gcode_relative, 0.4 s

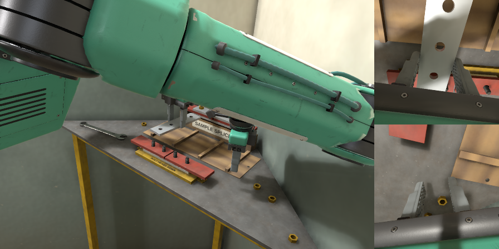R 577 -210 922, -1 0 -100, 92 38 -1, 36. L 618 57 955, 0 1 -100, -9 -100 -1, 50. Base. Camera -83 -532 1403, 71 55 -45, 63 -78 4

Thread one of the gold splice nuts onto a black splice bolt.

T1 G91 G1 X24.6 Y-58.9 Z-9.6 A0.1 B-0.2 C9.7 S35.8
T2 G91 G1 X-53.2 Y-31.2 Z-2.0 A-0.2 B0.3 C-47.5 S39.8
